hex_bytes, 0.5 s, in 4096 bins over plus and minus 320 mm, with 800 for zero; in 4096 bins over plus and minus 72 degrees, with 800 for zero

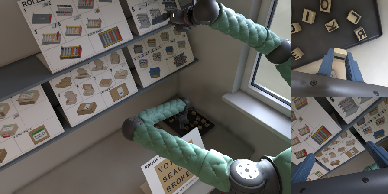R 58 497 981, -61 51 60, 79 46 41, 110. L 177 1361 1198, 0 100 0, 5 0 -100, 25. Base. Camera 1442, -3 67 74, 100 5 0

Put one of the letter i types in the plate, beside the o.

7FF7FD8058008008000005017107DC801805629FFF800800800
